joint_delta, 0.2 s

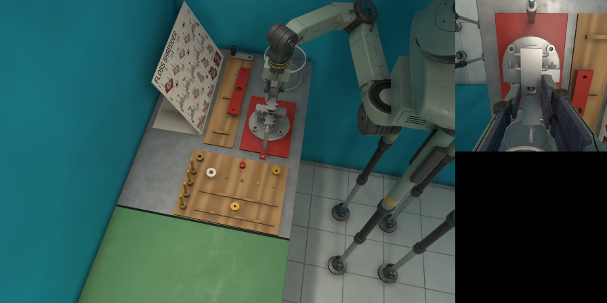R joints 77 106 -64 124 -62 102 -37, 568 -64 985, 0 0 -100, 100 0 0, 26. Torso joints 609. Base. Camera 534 832 2009, 11 -52 -84, -98 -21 0

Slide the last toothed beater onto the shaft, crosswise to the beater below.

R502493491510490493502492 B500500500
